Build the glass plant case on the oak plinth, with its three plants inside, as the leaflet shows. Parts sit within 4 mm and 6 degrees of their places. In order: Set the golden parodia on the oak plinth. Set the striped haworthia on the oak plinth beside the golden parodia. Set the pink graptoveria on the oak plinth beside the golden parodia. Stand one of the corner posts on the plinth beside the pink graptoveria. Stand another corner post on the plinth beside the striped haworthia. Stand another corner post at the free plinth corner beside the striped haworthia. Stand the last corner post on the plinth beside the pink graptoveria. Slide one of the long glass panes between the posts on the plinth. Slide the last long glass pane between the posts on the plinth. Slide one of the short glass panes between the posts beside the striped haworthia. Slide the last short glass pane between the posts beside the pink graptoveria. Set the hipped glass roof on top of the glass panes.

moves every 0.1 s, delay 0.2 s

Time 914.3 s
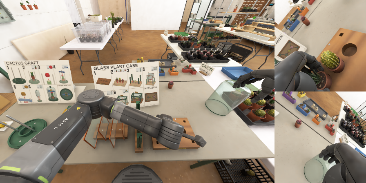C545 R615566322500600500497500600063t516512625i521588626m504591625r488591622l473592608e634571244 L535618303497600500469499405043t515483624i521425626m504424626r488430622l472428610e454571308 E499540

R484513528500497500500e500493511 L499471500e504480503
R480518536500495500500t500491500e493506526 L498466500e503465505
R476520542501494500500e487517538 L495465501i500501500e500455505
R474521544501495500500i500501500l500499500 L490466502e493452504
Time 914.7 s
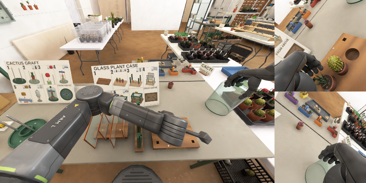C545 R609572333500600499492501600068t515506624i521588625m504589625r488590622l472591608e634569250 L535607303497600500469499405048t515485624i521422626m504422626r488422622l472419610e455562310 E499540

R474521544501495500500 L477466505e478450502
R474520543501494500500l500501500 L464467508e464462500
R474520542501494500500l500501500 L457468509e456477498
R474521543501494500500 L455469509e452485496
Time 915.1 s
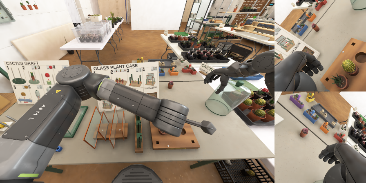C545 R598582351500600499484501599070t515504625i521589625m504589625r488590622l472591608e625577268 L526593305497600500469499405048t515485624i521422626m504422626r488422622l472419609e445543310 E499540

R475521543501495500500 L454472510e449489493
R476522542501495499500 L453476510500500500500e447492489
R476521542501494499500 L451481511500500499500e444497484
R475521542501494500500 L449485511e443500479
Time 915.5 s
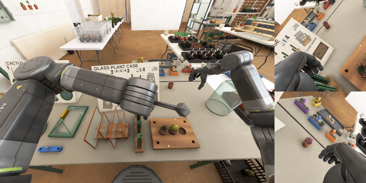C545 R588591370500600499476501597070t515504625i521589625m504589625r488590622l472591608e614581282 L506581309498600500469499405048t515485624i521422626m504422626r488422622l472419609e423538306 E499540

R475521542501495500500 L447491511
R476521542501495500500 L447495511
R476520541501495500500 L447498511
R477519538501495500500 L447500512500500500500e451520463
